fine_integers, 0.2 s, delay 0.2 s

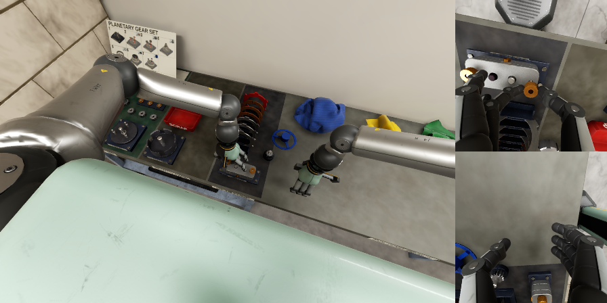R 435 -186 930, 0 0 -100, -100 -1 0, 70, tips 0 -45 145, 23 43 147, 0 43 147, -23 43 147. L 419 124 944, 1 0 -100, -11 99 0, 20, tips 0 19 145, 23 -78 145, 0 -18 146, -23 -78 145. Base. Head 19 62. Camera 117 20 1638, 44 15 -88, 33 -95 0
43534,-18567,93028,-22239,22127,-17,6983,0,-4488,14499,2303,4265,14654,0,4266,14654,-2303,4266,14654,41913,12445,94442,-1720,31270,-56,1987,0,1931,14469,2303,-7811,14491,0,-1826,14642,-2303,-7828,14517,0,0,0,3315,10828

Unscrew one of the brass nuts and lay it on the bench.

43503,-18554,93040,-22240,22126,-19,7006,0,-4449,14499,2303,4303,14656,0,4304,14656,-2303,4304,14655,41928,12413,95475,-1651,31286,-75,528,0,831,14081,2303,-7774,14507,0,3,13925,-2303,-7804,14529,-23,-25,0,3312,10826
